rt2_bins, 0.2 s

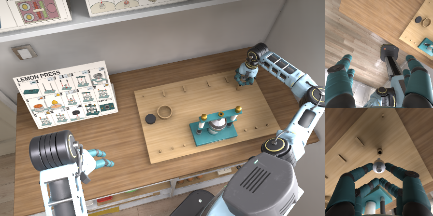R 393 -572 1002, 1 0 -100, -92 -38 -1, 20, tips 18 -18 130, 19 18 131, -19 6 127, -19 -6 127. L 412 260 1386, 0 0 -100, 0 -100 0, 112, tips 19 66 131, 19 -66 131, -19 -66 131, -19 66 131. Base. Camera 173 210 2047, 33 -32 -89, -69 -72 0

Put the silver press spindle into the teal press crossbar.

0 118 147 147 129 129 202 243 128 127 128 128 129 129 128 130 129 128 126 129 128 128 128 128 128 128 0 128 128 128 128 128 128 128 128 128 128 128 128 128 128 128
